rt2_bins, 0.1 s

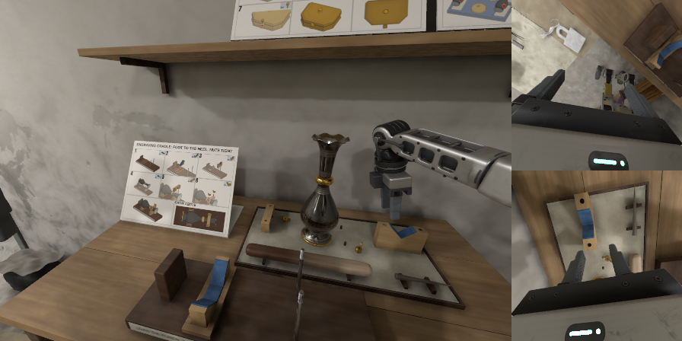R 529 -467 151, -7 -21 -98, -94 33 0, 44. L 380 299 308, 0 0 -100, 0 -100 0, 110. Base. Camera 131 -18 467, 90 -17 -39, -19 -98 0

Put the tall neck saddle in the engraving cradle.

0 130 125 121 129 128 124 152 128 128 128 128 128 128 0 128 128 128
